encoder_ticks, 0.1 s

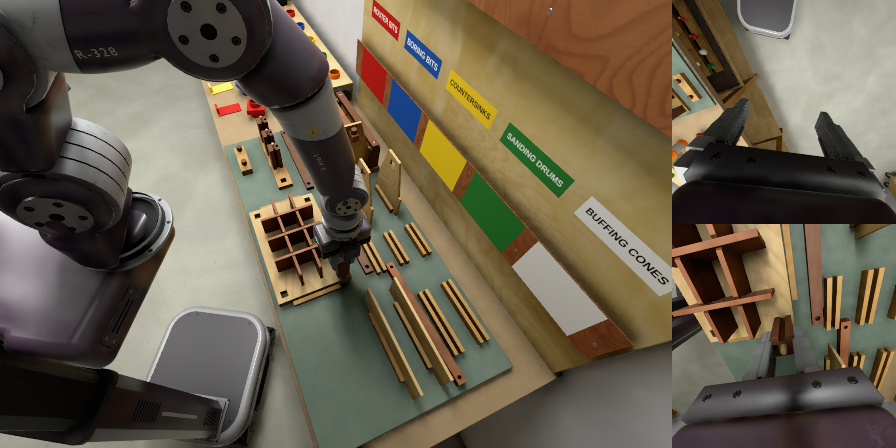R joints 71 14 64 85 0 16 79, 165 -485 99, 0 0 -100, 51 -86 0, 27. L joints -3 12 7 122 0 39 3, 375 173 301, 0 0 -100, 0 100 0, 94. Torso joints 815. Base. Camera -134 -513 679, 55 7 -83, 13 -99 0
2851,2206,2777,3018,2048,2236,2946,27,2017,2183,2130,3435,2048,2493,2079,94,815,0,0,2048

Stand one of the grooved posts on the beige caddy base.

2849,2218,2780,3011,2043,2228,2953,16,2017,2183,2130,3435,2048,2493,2079,94,815,0,0,2048
